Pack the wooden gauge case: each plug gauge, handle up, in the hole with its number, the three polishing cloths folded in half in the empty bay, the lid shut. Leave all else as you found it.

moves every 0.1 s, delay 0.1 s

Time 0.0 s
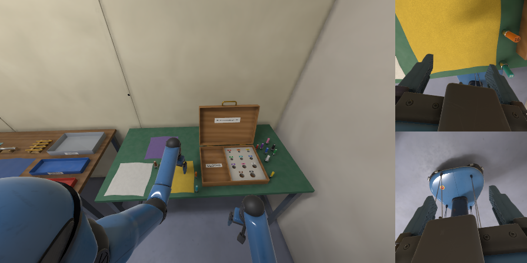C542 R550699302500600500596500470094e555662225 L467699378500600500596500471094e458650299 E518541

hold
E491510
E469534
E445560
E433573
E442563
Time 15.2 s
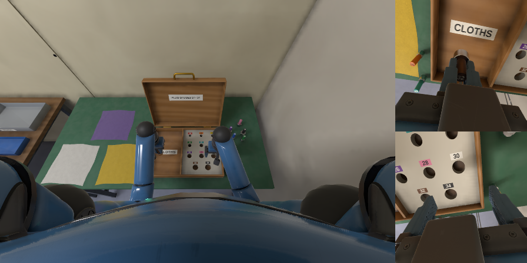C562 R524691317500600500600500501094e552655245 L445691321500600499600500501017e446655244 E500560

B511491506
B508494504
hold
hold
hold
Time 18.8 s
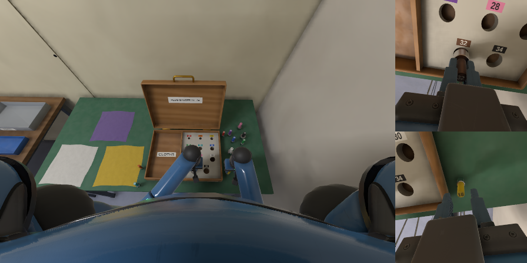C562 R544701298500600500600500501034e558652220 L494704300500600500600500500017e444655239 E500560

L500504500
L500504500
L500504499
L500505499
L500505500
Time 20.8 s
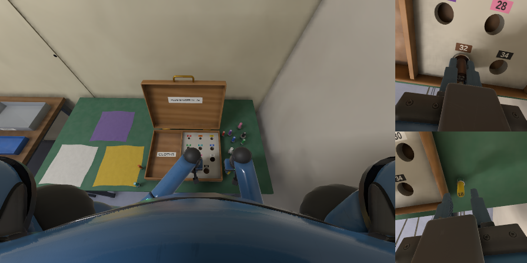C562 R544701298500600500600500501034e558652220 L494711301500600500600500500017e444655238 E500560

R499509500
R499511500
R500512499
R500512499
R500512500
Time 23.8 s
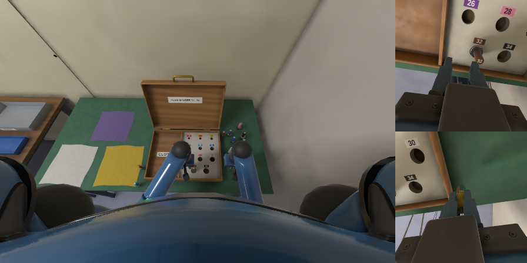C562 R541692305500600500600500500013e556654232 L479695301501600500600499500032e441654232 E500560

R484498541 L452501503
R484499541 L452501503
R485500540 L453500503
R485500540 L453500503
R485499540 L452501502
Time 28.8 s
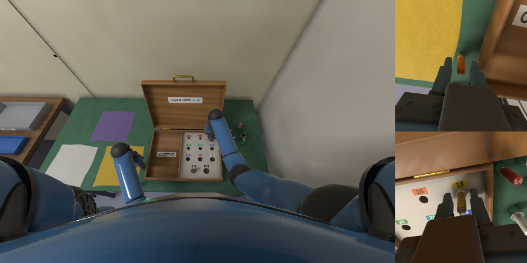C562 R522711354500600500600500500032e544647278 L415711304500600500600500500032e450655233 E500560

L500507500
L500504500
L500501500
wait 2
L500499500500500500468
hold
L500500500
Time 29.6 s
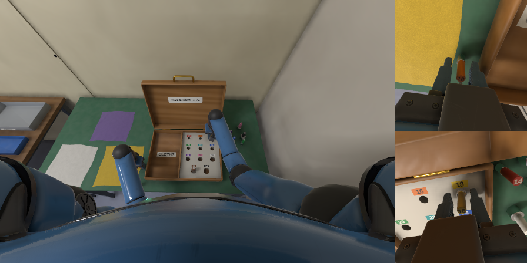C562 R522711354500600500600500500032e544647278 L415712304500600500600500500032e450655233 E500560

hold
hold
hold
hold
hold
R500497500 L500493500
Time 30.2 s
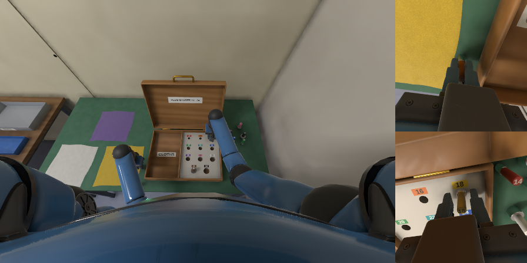C562 R522711354500600500600500500032e544647278 L415712304500600500600500500012e450655233 E500560

R500493500 L500484500
R500489499 L500474499
R500486499 L501467500
R500483500 L507462503500499501500
R501481500 L514462508
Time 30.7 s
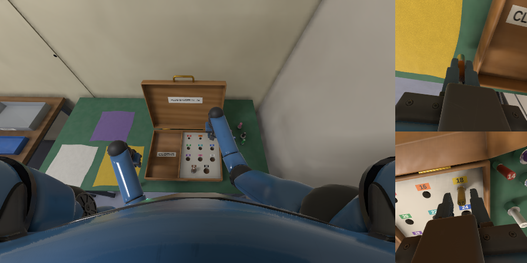C562 R522704354500600500600500500032e544648277 L416698305499600500600501501012e450655234 E500560

R503481498 L526475514500500500500
R505482496 L536490520
R508486494 L541498523
R512489491 L543500523
R514494489 L543500523
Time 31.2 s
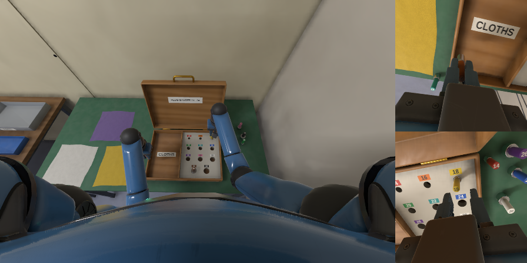C562 R526695351500600500600500500032e546649275 L435691315499600500600501501012e446655240 E500560

R515498488 L542500523
R516499488 L542500523
R516500488500500500503 L543501524
R516500488 L543501524
R516500487 L542500523
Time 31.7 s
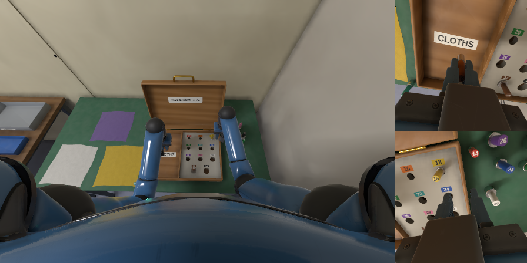C562 R535695344500600500600500500035e549651268 L461691330499600500600501501012e448654253 E500560

R515500487 L542500523
R516500488 L543500523
R516500488 L542499523
R516500488 L542499523
R515500488 L542500523
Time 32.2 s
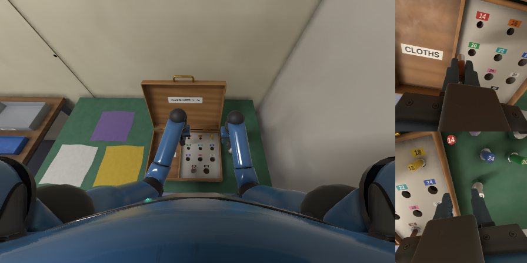C562 R544695338500600500600500500035e552653260 L484691343499600500600501501013e456650268 E500560

R515500488 L542500523
R515503488 L542502523
R514506489 L539506522
R509510492 L527516515
R504512497 L514525508
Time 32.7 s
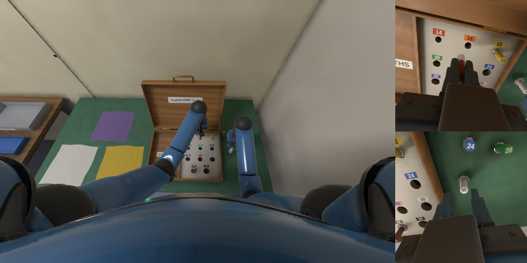C562 R551698332500600500600500500035e553654254 L502696353499600500600501501013e466643282 E500560

R501510499 L505525503
R500507499 L500518501
L499509499
R500501500 L499503499
R500500500
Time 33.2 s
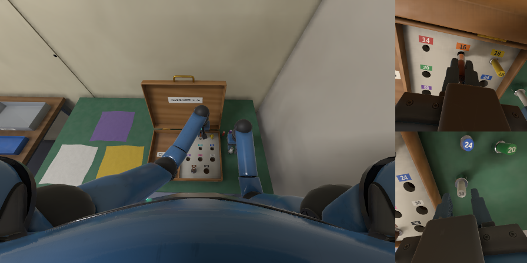C562 R551701332500600500600500500035e554654253 L503703354499600500600501501013e467642283 E500560

hold
hold
L500500500
L500501500
L500502500
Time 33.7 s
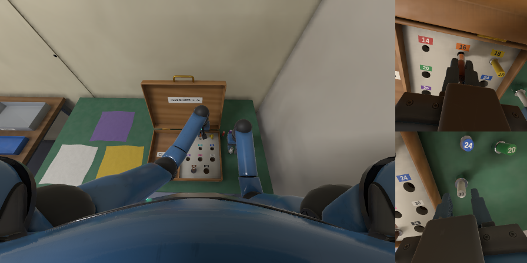C562 R551701332500600500600500500035e554654253 L503703354499600500600501501013e467642283 E500560

L500503500
L500504500
L500505499
L500505499
L500505500
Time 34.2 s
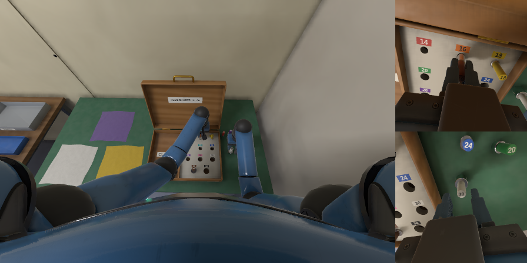C562 R551701332500600500600500500035e553654253 L503706354499600500600501501013e467642283 E500560

L500505500
L500505500
L500505500
L500504500
L500504500
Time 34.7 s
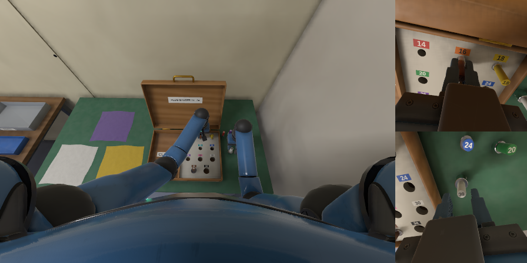C562 R551701332500600500600500500035e553654253 L503709354499600500600501501013e467642283 E500560

L500505500
L500505500
L500505500
hold
L500500500
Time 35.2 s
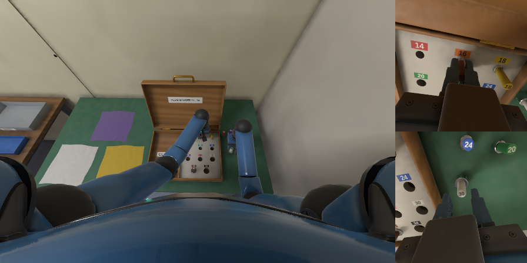C561 R551701333500600500600500500035e554654254 L503711355499600500600501501013e468642284 E500560

hold
L500500500
hold
hold
hold
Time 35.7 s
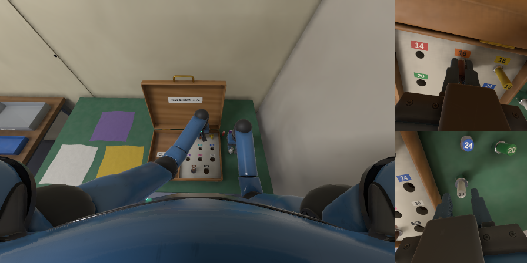C562 R551701332500600500600500500035e554654253 L503711354499600500600501501013e468642283 E500560

R500503500 L500500500500500500519
R500506500
R501509500
R501511500
R500512499
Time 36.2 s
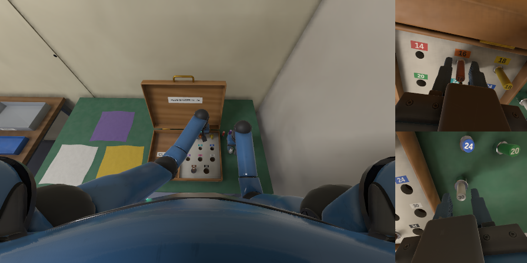C562 R551705332500600500600500500035e554654253 L503711354499600500600501501032e468642283 E500560

R500512499
R500512500
R500512500
R500510500
R500507500
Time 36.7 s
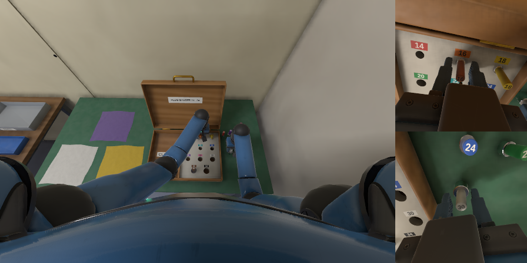C562 R551712332500600500600500500035e554654252 L503711354499600500600501501032e468642283 E500560

R500503500
hold
hold
R500500499500500500465
hold
hold
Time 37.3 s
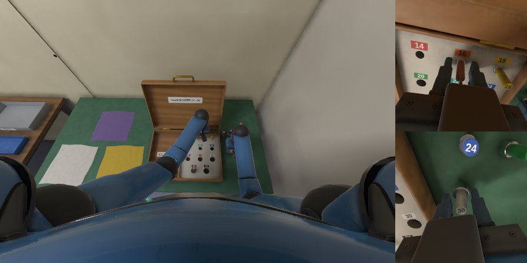C562 R551713332500600500600500500034e554655252 L503711354499600500600501501032e468642283 E500560

hold
hold
hold
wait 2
R500496500 L500493499
R500492500 L500484499
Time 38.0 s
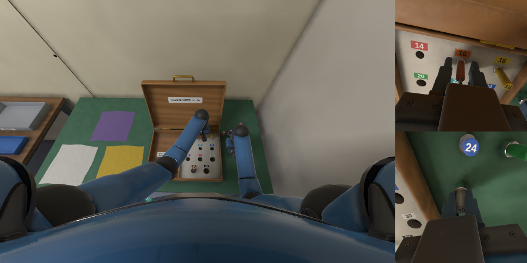C562 R551713332500600500600500500016e554655252 L503710354499600500600501501032e467642283 E500560

R500486500 L499475499
R500481500 L496469498
R499478500 L485472491
R499476500 L472479484
R499475500 L464489478
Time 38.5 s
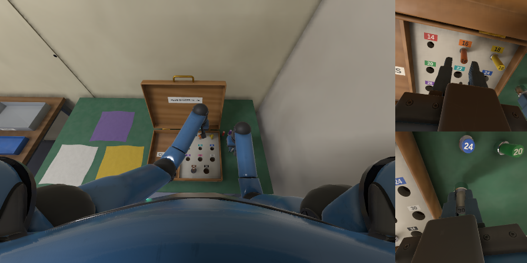C562 R551704332500600500600500500016e553654253 L499697351500600500600500501032e463646278 E500560

R498475499501499500500 L460497476
R493477497 L459500475
R488481494500500500500 L459500475
R483488492 L460501475
R480494491 L460501475
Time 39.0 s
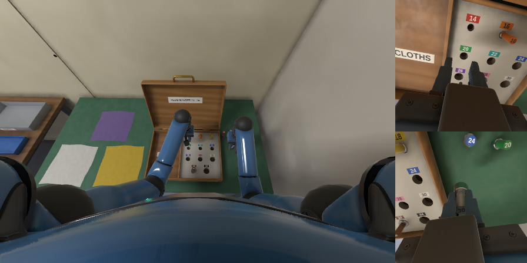C562 R547692330500600501600500501016e553654253 L477695338500600500600500501032e452653262 E500560

R478498490 L460500476500500500500
R478499489 L459500476
R478500489 L459501475
R478499490 L460500476
R478499490 L461500476
